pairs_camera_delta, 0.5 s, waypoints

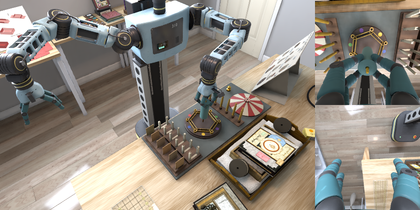R -447 24 788, 7 70 71, 84 -43 34, 112, tips 19 -66 131, 19 66 131, -19 66 131, -19 -66 131. L 233 -9 971, 7 70 71, -84 43 -34, 14, tips 19 14 130, 19 -16 130, -19 -14 130, -19 14 130. Base. Camera 870, -7 -70 -71

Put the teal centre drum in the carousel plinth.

R: position x=+0 y=+0 z=+0 rotation rx=-0.1 ry=+0.0 rz=+0.0 | L: position x=+4 y=+30 z=+30 rotation rx=-0.3 ry=+0.0 rz=+0.0 grip=-13 thumb thumb_x=-1 thumb_y=-13 thumb_z=-5 index index_x=+2 index_y=+22 index_z=-10 middle middle_x=+2 middle_y=+19 middle_z=-9 ring ring_x=+2 ring_y=-19 ring_z=-9 | base forward=+0 left=+0 turn_left=+0.0
